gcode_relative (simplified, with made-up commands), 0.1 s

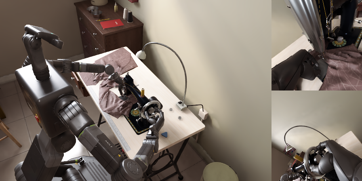R 441 -256 975, 26 97 -1, 97 -26 0, 44, tips 14 17 125, 24 76 125, 6 76 125, -10 40 66, -21 39 60. L 524 118 779, -19 -24 -95, -77 64 0, 2, tips 13 -34 124, 16 -59 125, 6 -43 74, -10 -40 66, -21 -39 60. Base. Camera -204 -904 1967, 47 57 -67, 77 -63 0

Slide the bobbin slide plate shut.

T2 G91 G1 X0.5 Y0.5 Z1.8 A0.0 B0.0 C0.0 S5.9
